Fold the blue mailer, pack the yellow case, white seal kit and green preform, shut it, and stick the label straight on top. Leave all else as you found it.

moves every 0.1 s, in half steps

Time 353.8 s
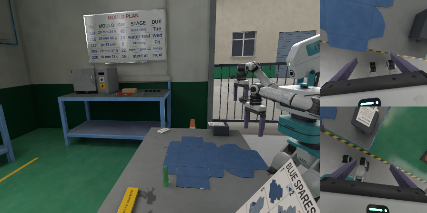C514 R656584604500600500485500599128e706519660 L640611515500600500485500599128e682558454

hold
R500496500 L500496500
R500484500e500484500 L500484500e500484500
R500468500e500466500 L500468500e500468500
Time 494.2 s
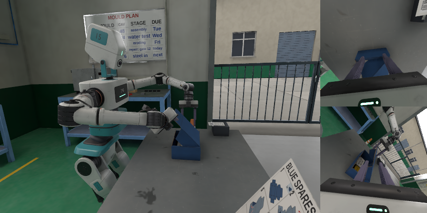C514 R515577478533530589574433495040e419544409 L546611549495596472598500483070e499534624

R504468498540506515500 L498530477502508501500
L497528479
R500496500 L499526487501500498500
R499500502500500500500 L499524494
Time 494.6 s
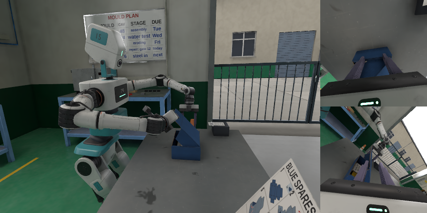C514 R515574478534520592577438485040e419546409 L546617545494596473598500481069e501537619

L500520500
L501522503
L501526503
hold
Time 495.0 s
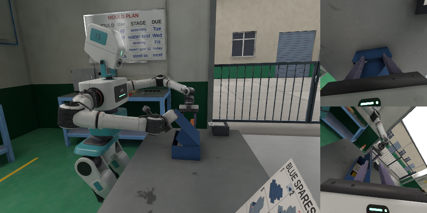C514 R515573478534520592577438485040e419546409 L546617545495596472598500481070e501538619

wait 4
R504502501
hold
hold
R505506503501500498500
R505522525499498490500
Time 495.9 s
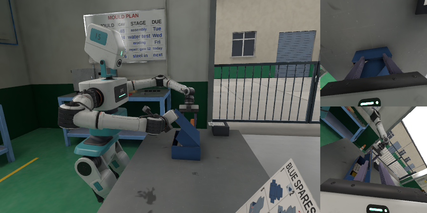C514 R515574478534520592577437485040e419546409 L546617545495596471598500481070e501538620

R505536549497496483500e518508502
R513530559497496486500e527504506
R520520557
R521514551
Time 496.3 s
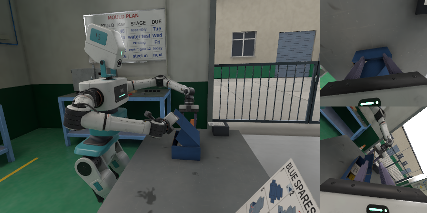C514 R517580490533518593571430488040e425548411 L546617545495596471598500481070e501538620

R519510544
R514506526
hold
hold
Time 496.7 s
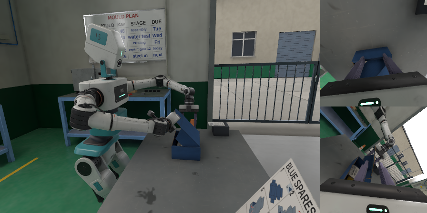C514 R520581496533518592571431488040e428548412 L546617545495596471598500481070e501538620

R501502498500500500460
R503502499
hold
hold
hold
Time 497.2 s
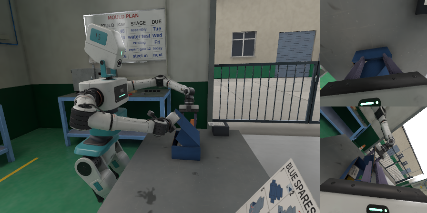C514 R520581496533518592571430488004e428548412 L546617545495596471598500481070e501538620

hold
hold
hold
R498508499495500482500
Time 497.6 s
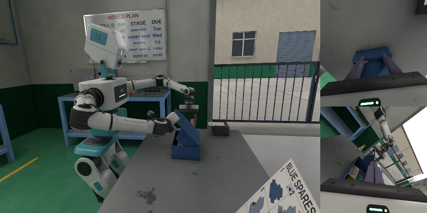C514 R520581496534518592570429488002e428549412 L546617545495596471598500481070e501538620

R494512501493500464500
R493516500491500456500
R494518501491500456500
R496518499491500456500
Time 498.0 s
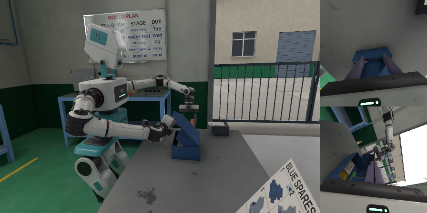C514 R517584496539511591544411492002e424554411 L546617545495596471598500481070e501538620

R497518501491500456500
R500518500491500456500
R503518499491500456500
R504518498491500456500
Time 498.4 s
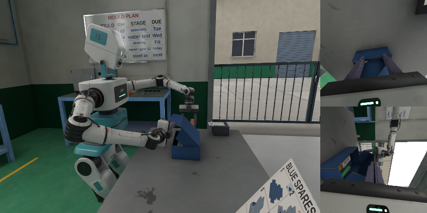C514 R516587496541503591512401498002e422559411 L546617545495596471598500481070e501538620

R506518499491500456500
R506520499491500456500e507524507
R507520497491500456500e513524509
R508518498491500456500
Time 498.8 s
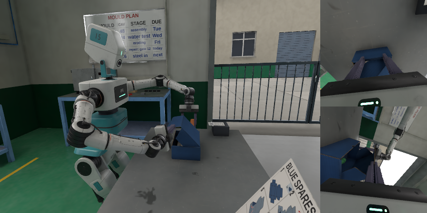C514 R517591496541494591479402503002e423565413 L546617545495596471598500481070e501538620

R511518498493500457500
R511518498493500457500
R514518497493500457500
R514518497493500457500
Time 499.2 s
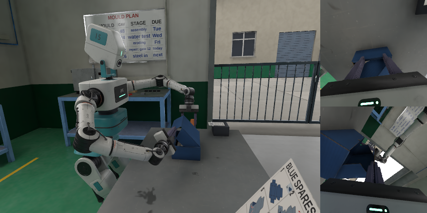C514 R518594496538486592448415508002e426572416 L546617545495596471598500481070e501538620

R516516498493500457500
R517516497493500457500
R516514498494500459500
R513510499497502476500
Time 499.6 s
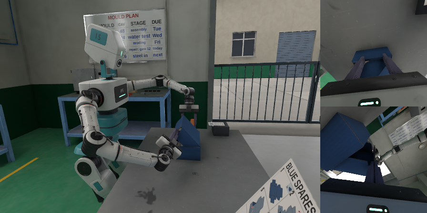C514 R521597495532481593425435513002e432579421 L546617545495596471598500482070e501538620

R507504500500502493532
R503502499502500504500
R499498494503500514500
R484496463502500526500e475468476
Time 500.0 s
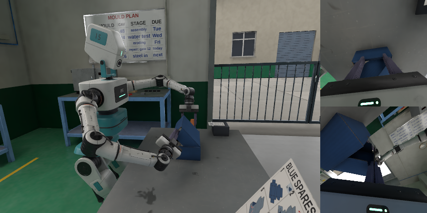C514 R520597495534482592429431512008e431579420 L546617545495596471598500482070e501538620

R473490429498498532540
R481476442478492519540
R499464473460486502534
R507454500453482490500
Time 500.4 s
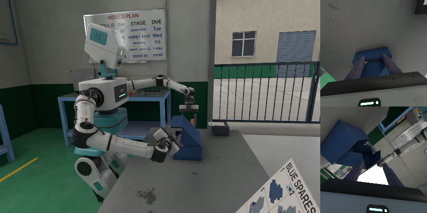C514 R517590485528504596434428522074e426566414 L546617545495596471598499482069e501538620

R510456507451480486500
R512456508451480484500
R516456508451482484500
R517460511451482484500
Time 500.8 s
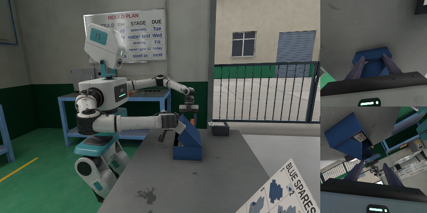C514 R519580487517536592422448535074e433554414 L546617545496596471598499482069e501538620

R516464516452482485500
R519472525452482485500e545438523
R521480536451482484500
R524490550451482484500
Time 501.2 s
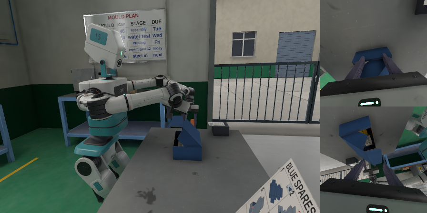C514 R523574494512566575412473538074e443541419 L546617545495596471598499482069e501538620

R526498561452484485500
R526502568453484483500
R527502571452482482500
R528502569451482484500
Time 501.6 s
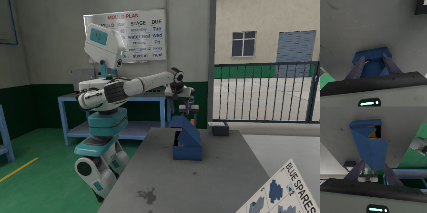C514 R528574508514587548405498532074e456529432 L546617545496596471598499482069e501538620

R529502568452482485500
R529500568453482483500e548438605
R527498564455484484500
R518498541473490489500
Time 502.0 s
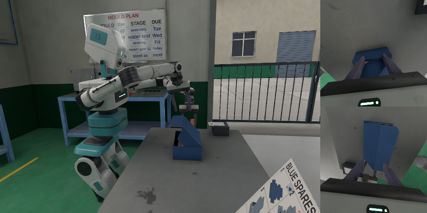C514 R533573523520596519403517517074e467516454 L546617545495596471598499482069e501538620

R508502513491498496500
hold
hold
hold
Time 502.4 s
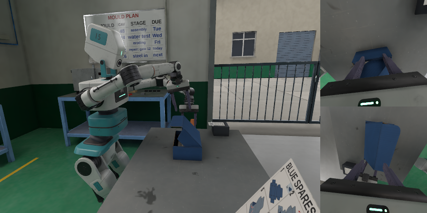C514 R534573523521596517403518517074e468515457 L546617545495596471598499481069e501538620

hold
R503504499
R504504501
hold
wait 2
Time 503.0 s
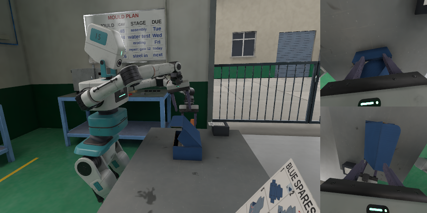C514 R534573523521596517403518517074e468515457 L546617545495596471598499481069e501538620

R496528499501498498500
R486554500499498497500
R482566498499500497500
R484562502501498496500
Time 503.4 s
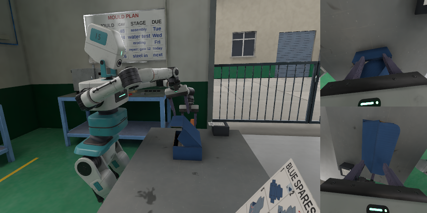C514 R531582523523596517403520516074e468518454 L546617545495596471598499481069e501538620

R484562502498498492500
R486558503498500489500
R497550501498500489500
R508542498498500489500
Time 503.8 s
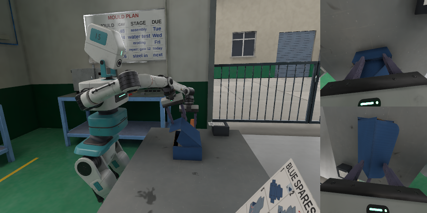C514 R528594523530594517405528515074e467521450 L546617545496596471598499481069e501538620

R518538498498500492500
R525532495
R528528495
R527528496499500502500
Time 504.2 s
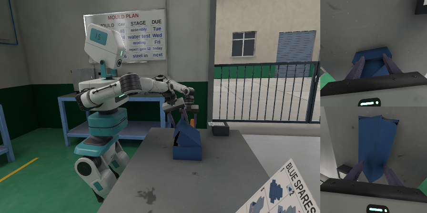C514 R532601523533593516406531515074e469524451 L546617545496596471598499481069e501538620

R517534497501500510500
R503542499503500517500
R498538499503500517500
R497532501503500514500
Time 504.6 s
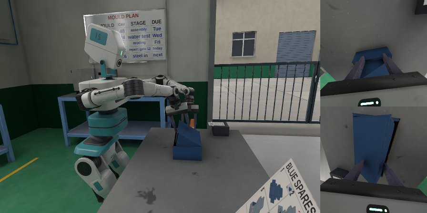C514 R533608523524596518403521515074e471530453 L546617545496596471598499481069e501538620

R497528501e506510506
R494530501e504504505
R484526502
R473524504
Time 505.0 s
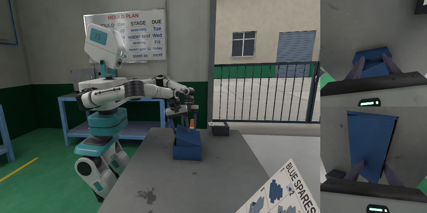C514 R531612523522596518403519516076e472531453 L546617545495596471598499481070e501538620

R468524505499500504500
R469524506
R478524504
R486526503
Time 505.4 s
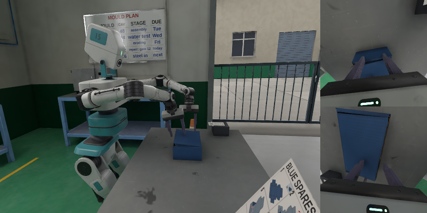C514 R525616524522596518403519516074e471531451 L546617545495596471598499481070e501538620

R494524501
R497522501
R500514500
hold
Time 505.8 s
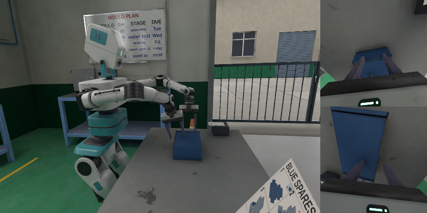C514 R524619524521596518403519516074e471533451 L546617545496596471598499481070e501538620

hold
R505468496502504504462 L505488525504502498500
R509432490503512502500 L512458547501502491467e484464542
R521426476507528500500 L530452556493504474500e472466573
